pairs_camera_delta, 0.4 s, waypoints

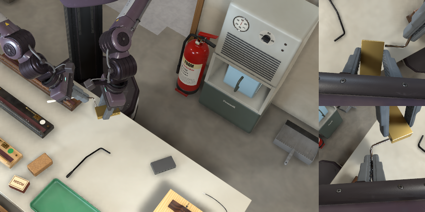R -247 -27 1346, 60 44 67, 3 83 -56, 3. L -177 13 1317, -35 60 72, -33 -80 50, 40. Camera 1208, 11 -57 -82

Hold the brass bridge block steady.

R: position x=+1 y=+4 z=-3 rotation rx=-0.1 ry=+0.0 rz=+0.0 grip=-3 | L: position x=+0 y=-1 z=-1 grip=-10
